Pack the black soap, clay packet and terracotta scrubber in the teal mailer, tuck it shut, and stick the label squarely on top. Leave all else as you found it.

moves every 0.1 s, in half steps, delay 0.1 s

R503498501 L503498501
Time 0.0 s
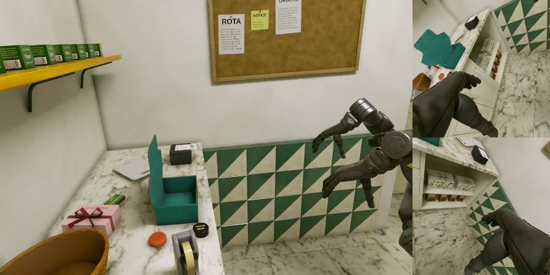C520 R620620512500600500425500566096t515488623i521606624m504606625r487607622l472604602e691603546 L597616422500600500576500435096t515512623i521394624m504394625r487393622l472396602e633619350

R504492499 L504492499
R508482497501500502500e501488496 L506484498501500502500e499488496
R509468495e504474492 L509470495e499474492
R509454495e510458491 L511458494e499458485
R507448496501500502500e511450488 L509448495503500501500e502444487
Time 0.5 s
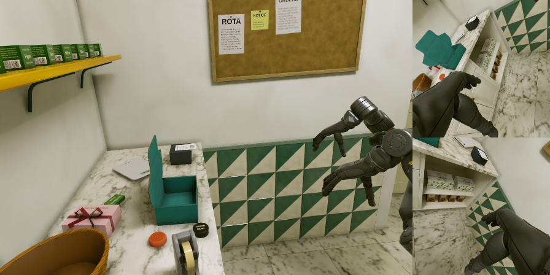C520 R621617511499600500425499566096t515488623i521606624m504606625r487607622l472604602e692601545 L597614421500600500576500434096t515512623i521394624m504394625r487393622l472396602e633617349

R506440498e512444485 L506440498e506434487
R504438499e513442483 L502436499e510428491
R503442501e511444484 L503442501e508432491
R503450501e512448485 L503448501e507436489
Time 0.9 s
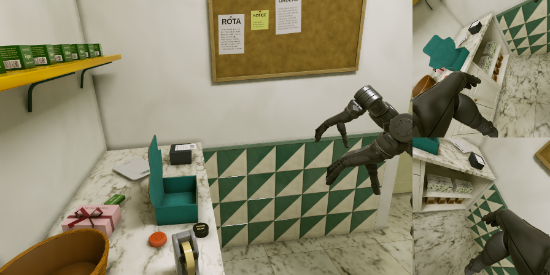C520 R622606510499600501425499566096t515488623i521606624m504606625r487607622l472604602e695591542 L598603420499600501575501434096t515512623i521394624m504394625r487393622l472396602e635605347

R503454501e511450488 L503452501e506440487
R503450501e512448485 L503450501e509438489
R503452501e512450485 L503454501e509440489
R503456501e510452486 L503456501e507442489
